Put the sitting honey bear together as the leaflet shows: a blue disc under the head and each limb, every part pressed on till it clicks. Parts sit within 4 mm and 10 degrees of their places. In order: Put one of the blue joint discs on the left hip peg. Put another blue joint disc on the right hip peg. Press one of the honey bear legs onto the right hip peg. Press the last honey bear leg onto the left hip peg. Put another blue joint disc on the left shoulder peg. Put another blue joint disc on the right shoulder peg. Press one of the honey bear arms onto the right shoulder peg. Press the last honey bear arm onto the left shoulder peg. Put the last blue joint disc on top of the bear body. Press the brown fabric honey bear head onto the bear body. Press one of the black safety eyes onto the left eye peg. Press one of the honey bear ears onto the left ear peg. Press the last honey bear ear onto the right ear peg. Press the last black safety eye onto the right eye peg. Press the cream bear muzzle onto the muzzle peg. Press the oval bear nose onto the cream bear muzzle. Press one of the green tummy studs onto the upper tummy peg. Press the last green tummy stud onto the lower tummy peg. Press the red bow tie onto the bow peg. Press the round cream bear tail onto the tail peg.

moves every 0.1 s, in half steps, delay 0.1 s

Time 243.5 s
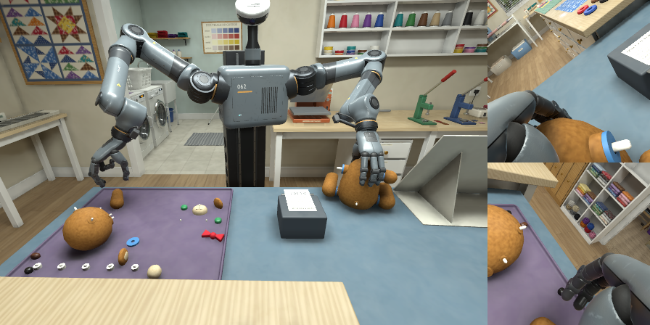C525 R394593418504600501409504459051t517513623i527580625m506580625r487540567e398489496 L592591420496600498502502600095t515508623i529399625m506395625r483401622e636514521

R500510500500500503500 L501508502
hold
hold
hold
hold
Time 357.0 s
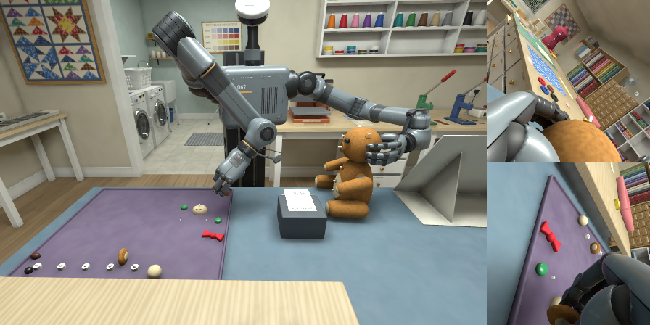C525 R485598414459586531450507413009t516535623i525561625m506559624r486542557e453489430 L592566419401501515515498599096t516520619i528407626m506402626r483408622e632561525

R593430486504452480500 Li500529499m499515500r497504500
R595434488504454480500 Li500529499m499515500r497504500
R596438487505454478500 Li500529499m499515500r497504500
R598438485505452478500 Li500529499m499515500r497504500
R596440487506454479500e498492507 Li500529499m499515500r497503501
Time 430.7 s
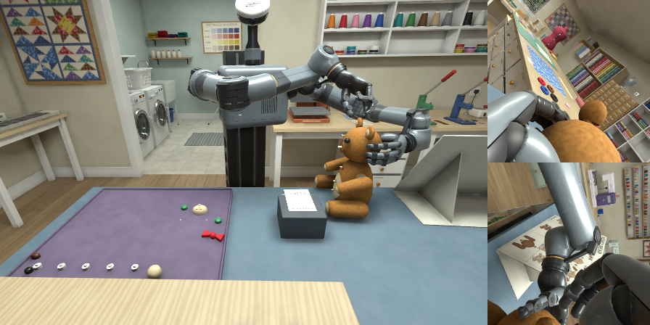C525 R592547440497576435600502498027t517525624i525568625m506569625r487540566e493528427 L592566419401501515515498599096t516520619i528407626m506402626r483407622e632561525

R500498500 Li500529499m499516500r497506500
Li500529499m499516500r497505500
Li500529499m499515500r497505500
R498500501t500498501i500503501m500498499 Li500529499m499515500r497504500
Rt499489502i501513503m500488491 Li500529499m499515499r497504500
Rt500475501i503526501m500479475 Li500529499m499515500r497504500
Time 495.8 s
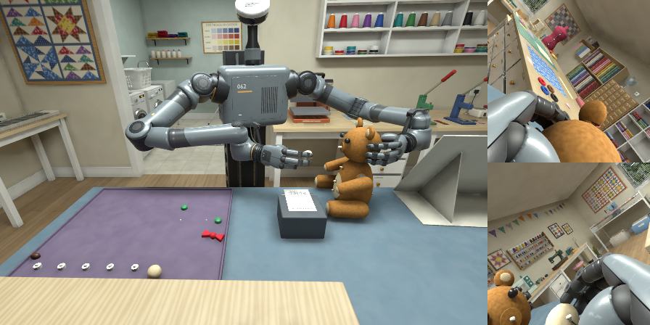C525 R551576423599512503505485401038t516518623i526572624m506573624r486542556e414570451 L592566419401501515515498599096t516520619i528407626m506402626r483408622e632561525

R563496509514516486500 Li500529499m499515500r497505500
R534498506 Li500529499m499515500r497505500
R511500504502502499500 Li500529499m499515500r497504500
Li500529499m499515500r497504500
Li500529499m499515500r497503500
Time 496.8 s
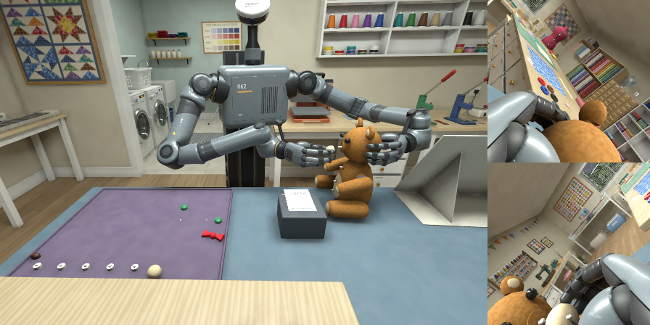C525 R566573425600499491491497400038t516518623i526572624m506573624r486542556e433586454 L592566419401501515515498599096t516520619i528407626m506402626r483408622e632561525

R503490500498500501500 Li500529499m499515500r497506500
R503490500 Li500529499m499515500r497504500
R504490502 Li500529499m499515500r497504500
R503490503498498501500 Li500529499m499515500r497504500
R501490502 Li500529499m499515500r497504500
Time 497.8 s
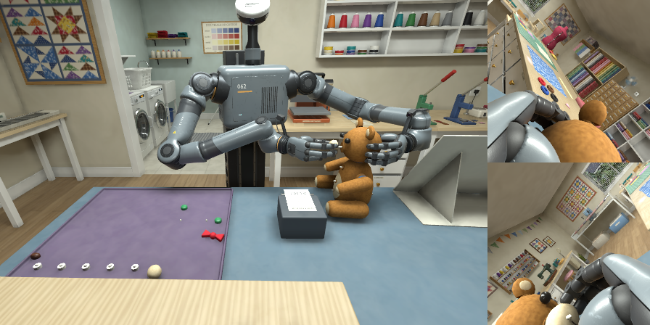C525 R568569425600500492492495400038t516518623i526572624m506573624r486542556e435585450 L592566419401501515515498599096t516520619i528407626m506402626r483407622e632561525

R506502498 Li500529499m499515500r497506500
R503502497 Li500529499m499515500r497506500
R503502497 Li500529499m499515500r497505500
R504500499498500501500 Li500529499m499515500r497504500
R506500500 Li500529499m499515500r497504500
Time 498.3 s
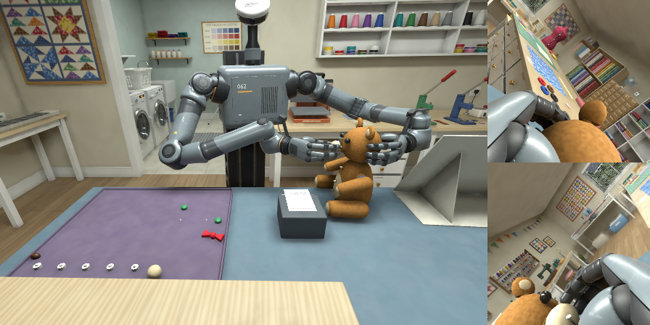C525 R569569424600500492492495400038t516518623i526572624m506573624r486542556e436585450 L592566419401501515515498599096t516520619i528407626m506402626r483408622e632561525

R506500500 Li500529499m499515500r497504500
R507500499 Li500529499m499515500r497504500
R507500499 Li500529499m499515500r497504500
R507500499t504533490m500481493 Li500529499m499515500r497504500
R507498499 Li500529499m499515500r497503501
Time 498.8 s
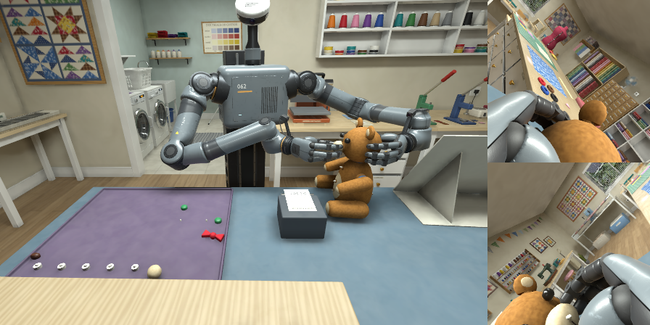C525 R571569424600500492492495400038t516518623i526572624m506572624r486542556e438585449 L592566419401501515515498599096t516520619i528407626m506402626r483408621e632561525

Li500529499m499515500r497503501
R503500500 Li500529499m499515500r497505500
Li500529499m499515500r497506500
Li500529499m499515500r497506500
R500500500 L500500500i500529499m499515500r497504500
Li500529499m499515500r497504500
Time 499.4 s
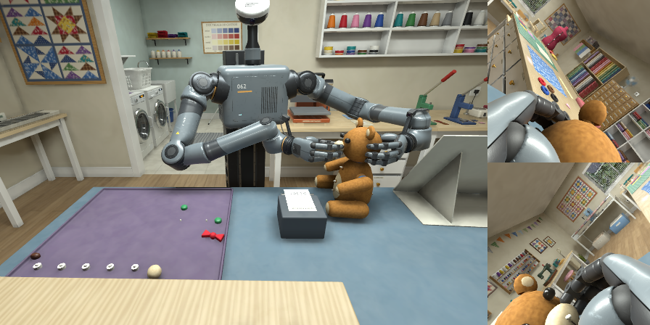C525 R572569424600501491492495401038t517518624i526572624m506572624r486542556e439585449 L592566419401501515515498599096t516520619i528407626m506402626r483408622e632561525

Li500529499m499515500r497504500
Li500529499m499515500r497504500
Li500529499m499515500r497504500
Li500529499m499515500r497504500
R506500500t503535489i499484496m500481493 Li500529499m499515500r497504500
R513500500 Li500529499m499515500r497503501
R518500500 Li500529499m499515500r497503501
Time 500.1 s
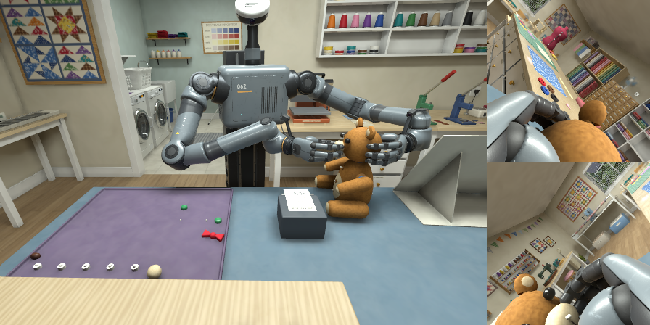C525 R572569424600500491491495401038t517518624i526572624m506572624r486542556e439585449 L593566419401501514514498599096t516520619i528407626m506402626r483408621e632561525

R520500499 Li500529499m499515500r497505500
Li500529499m499515500r497506500
Li500529499m499515500r497506500
Li500529499m499515500r497504500
Li500529499m499515500r497504500
R514502501 Li500529499m499515500r497504500
Li500529499m499515500r497503500
Li500529499m499515500r497503500
Li500529499m499515500r497503501
Li500529499m499515500r497503501
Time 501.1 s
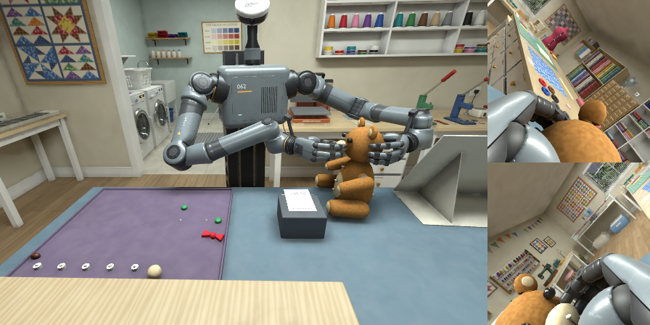C525 R573569424600500491491495401038t517518623i526572624m506572624r486542556e441585448 L594565419401501514514498599096t516520619i528407626m506402626r483407622e632561524

R516500500 Li500529499m499515500r497505501
R518500500 Li500529499m499515500r497506500
R518502500 Li500529499m499515500r497505500
R517502501 Li500529499m499515500r497506500
R517502501 Li500529499m499515500r497505500
R518502500 Li500529499m499515500r497505500
Li500529499m499515500r497504500
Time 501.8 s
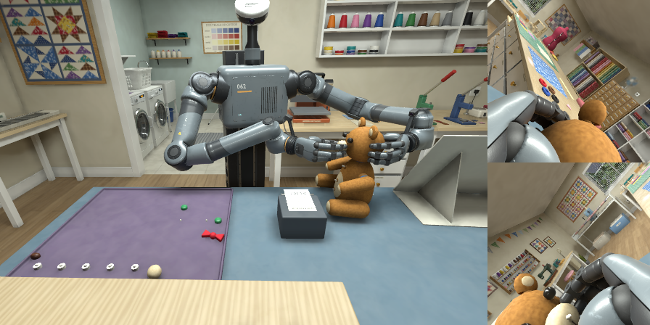C525 R574569423600500491491495401038t517517623i526572624m506572624r486542556e442585448 L594565419401501514514498599096t517520619i528407626m506402626r483408622e632561524

R517502501 Lt501454506i498527499m500514499r500503500
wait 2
R501500502
R500502503
R501500504 Lt501455505r500505500
R498500504
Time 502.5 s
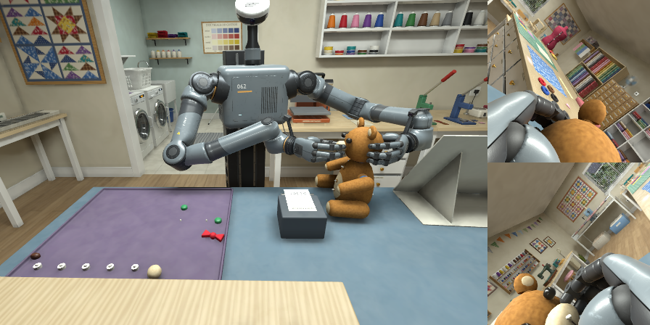C525 R573569423600501491491495401038t517518623i526572624m506572624r486542556e441585448 L593565419401501515515498599096t517518620i528406625m506401625r483407621e632561524

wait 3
Rt501519496i499491498m500490497
Rt499500500i500499500m500499500
Rt500499500i500501500m500501500
Rt500499500i500501500m500501500
Rt500499500i500502500m500502500
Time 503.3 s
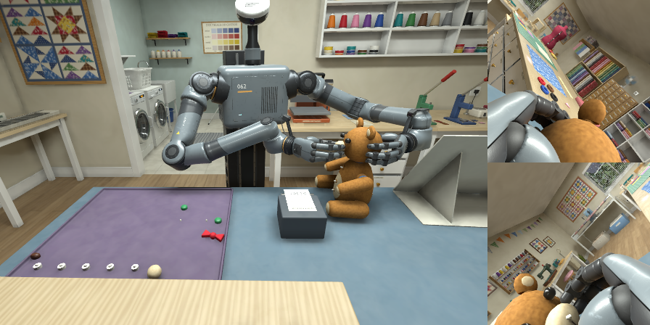C525 R572569424600501491491495401042t517515623i526574624m506574624r486542556e440585448 L593565420401501515515498599096t517517620i528405625m506400625r483406621e632561524

Rt500498500i500502500m500502500 Li498530499r501507500
Rt500493500i501508500m500508500r500499504
Rt500495500i501509500m500508500r500499505
Rt500498500r500499505 Lr500506500
Ri500501500m500501500r500499506
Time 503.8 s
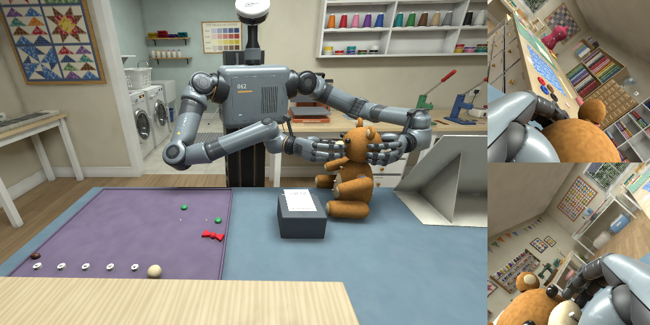C525 R573569424600500492492495400056t517510623i527583624m506583624r487541560e440585448 L592565420401501515515498599096t517517620i528405625m506400625r483406621e632561525

R490500501m500499500r500499505
R473500502r500499504
R460500502m500499500r500500502
R460500502 Lt500457505
R473500502
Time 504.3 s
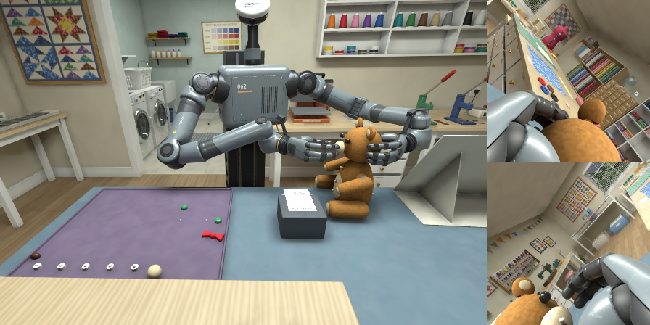C525 R568569425600501492492495400055t517511623i527582624m506583624r487540566e435584450 L592565420401501515515498599096t517517620i528405625m506400625r483406621e632561525

R490500501
hold
hold
R499500498
Ri500501500m500499500
Rt500495501i501507502m500490497
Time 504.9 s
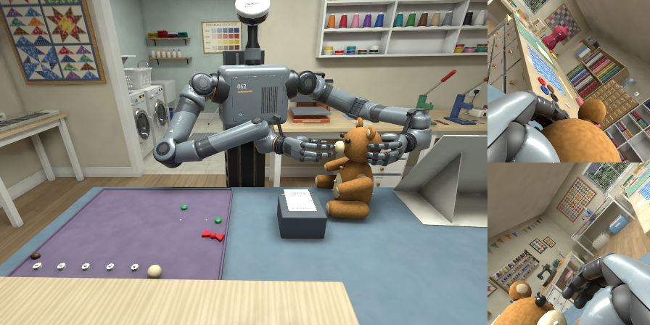C525 R564569425600500492492495400055t517511623i527582624m506582624r487540566e431583451 L592565420401501515515498599096t517517620i528405625m506400625r483406621e632561525

Rt500486500i502515501m500471481
Rt500480499i502518499m500465462
R500500500t500482498i501515498m500475458
Rt500489498m500490471
Rm500499489
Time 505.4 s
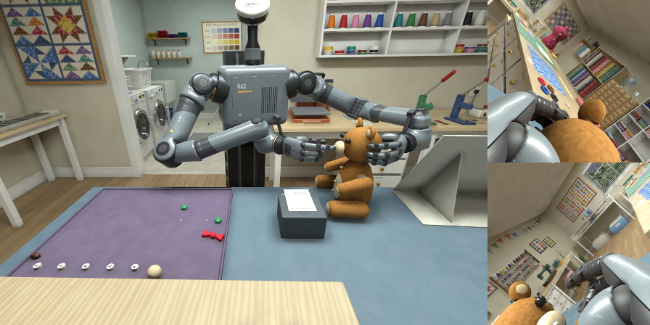C525 R564569425600500492492495400066t517492623i529602624m506546588r487540566e431583451 L592565420401501515515498599096t517517620i528405625m506400625r483406621e632561525

Rm500499495
hold
R486500493501500502500t500504501i499491501
R459502482502500506500t500510501i499489501
R443502473501500510500t500511501i499487500 Lt499458505r501505501
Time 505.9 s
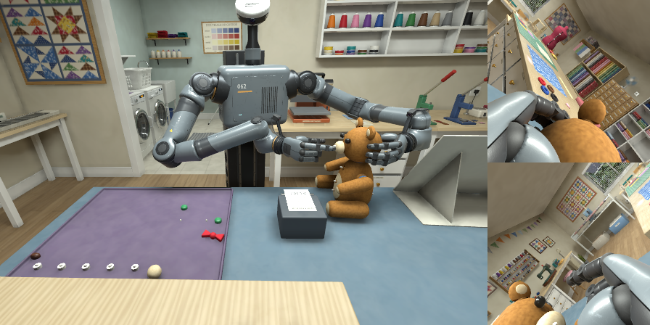C525 R563569424600501492492495400068t517488622i529603624m506544575r487540566e430583450 L593566420401501515515498599096t517517620i528405625m506400625r483406621e632561525

R439502465500500513500t500512499i499488493
R443502464502500514500t500511494i499487488e444404461 Lr501507500
R446504464502500514500t500514486i499488486e455344431
R443504457502500514500t500512486i499490491e467310433
R436502452502502514500t500510490i499490495e478318461
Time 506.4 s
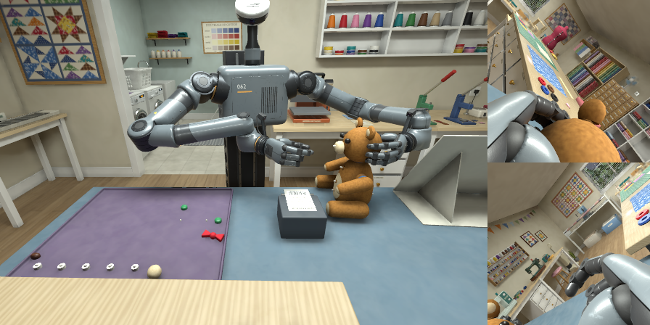C525 R547571416599513492492495400036t517509618i527580613m506543575r487540566e415558442 L592565420401501515515498599096t516517620i528405625m506400625r483406621e632561525

R433504449502502514500t500510496i499491499e481350490 Lr501505501
R422504443503502516500t500510499e473372520
R408506431503502519500t500509500i499495500e464396544 Lr501507501
R399508428502500521500t501500499i500497498e460418558
R399508428502500521500t500495500i500499500e465440558
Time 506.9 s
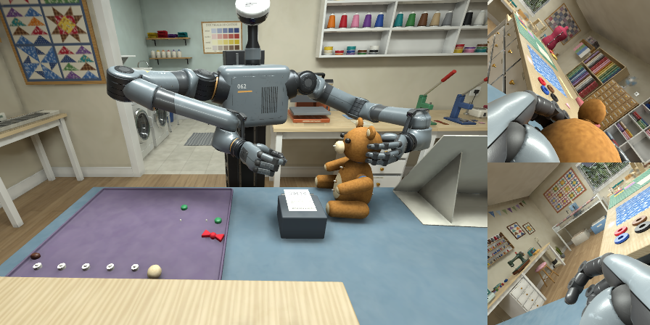C525 R526572401596527491491496400014t517525608i526567609m506543575r487540566e407519442 L593565420401501515515498599096t516517620i528405625m506400625r483406621e632561525

R398508426502502521500t500499500i500499500e470454554
R395510429504502523500t500503500e475462550
R395512432504502523500e484470540
R395512435501500523500t500504499i500496499e492472531
R393512436502500524500t501510496i499489495m500500498r500500498e498474523
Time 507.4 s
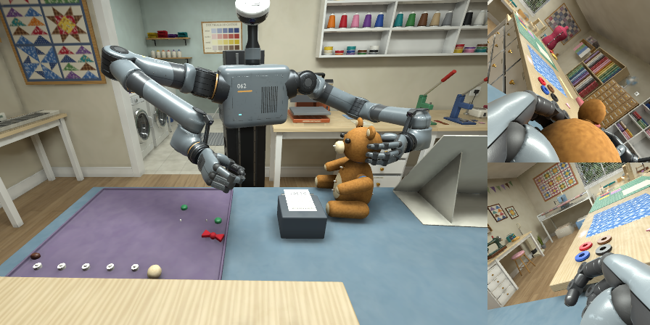C525 R497576382588546491491498400013t518525608i526565609m506543575r487540566e399507457 L592565420401501515515498599096t516517620i528405625m506400625r483406622e632561525

R393514439504502523500t500502500i500501500m500501500r500500501e502476514
R390514441504502523500m500500501r500500501
R388516445502502524500t499496502 Lt500459505
R386518450502502524500i500502501e497502505
R386518452504502526500e489518509
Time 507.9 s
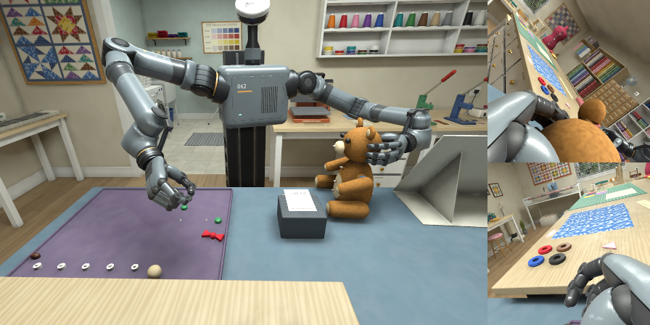C525 R466580367577564492491498400009t517528607i526565608m506544575r487540567e399502461 L592565420401501515515498599096t516517620i528405625m506400625r483406622e632561525

R386518458504502526500e487524509
R382520463502502527500e490524503
R379522469502502527500
R380520476502502527500
R382520482503502529500
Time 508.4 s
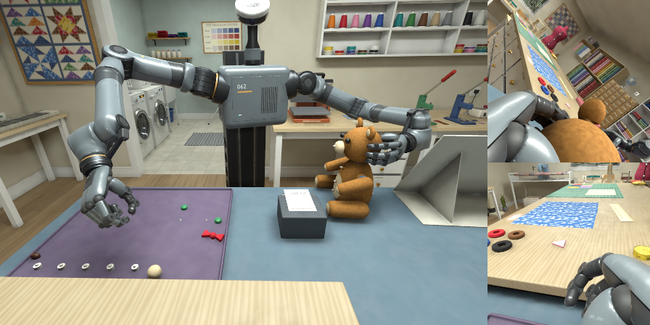C525 R433585357559581494490500401010t517527607i526565609m506543575r487540567e396507463 L592565420401501515515498599096t516517620i528405625m506400625r483406622e632561525

R382524487503502529500
R380526494503502529500
R382528503505504530500
R383530510503502531500
R384534515503502531500e504506489
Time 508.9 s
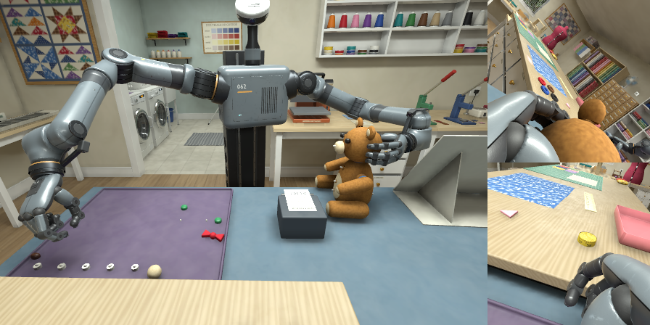C525 R399592355535594496488500401010t517527607i526565609m506543575r487540567e397509460 L592565420401501515515498599096t516517620i528405625m506400625r483406622e632561525

R388540519504502533500e505506485
R395544521504502536500e502512487
R418548517502502530500e501518492
R447546511502502521500
R474532506502502512500
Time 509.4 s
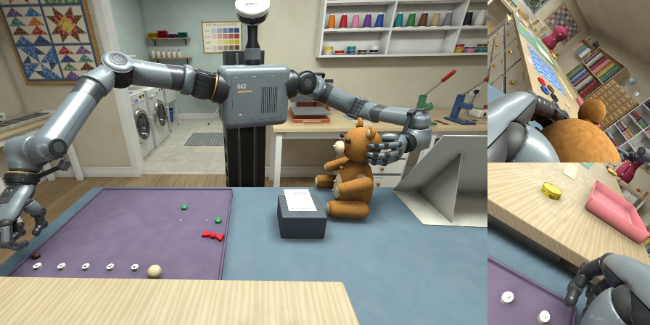C525 R369603361506600499487500401010t517527607i526565609m506543575r487540567e397513458 L592565420401501515515498599096t516517620i528405625m506400625r483406622e632561525

R493512501500500506500 Lt501460505r501507500
R497502500
hold
hold
R500518500500512500500
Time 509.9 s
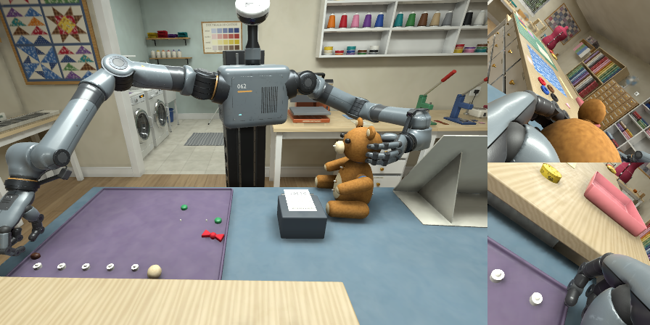C525 R365608362500600500486500401010t517527607i526565609m506543575r487540567e398514456 L592566420401501515515498599096t517517620i528405625m506400625r483406621e632561525

R497534503500520500500e507504489
R498542501500516500500e505514488
R498544501500508500500e504522486
R500534500
R498522501
